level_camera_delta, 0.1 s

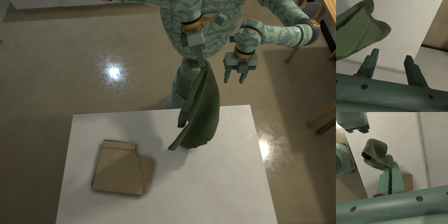R 88 611 492, 27 91 -33, 2 -34 -94, 3. L 229 755 516, -7 98 -17, 100 7 0, 50. Base. Camera 1246, -4 89 45, 100 4 0

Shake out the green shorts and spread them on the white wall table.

R500499500500500500497 L508490500502498499500 B500500500
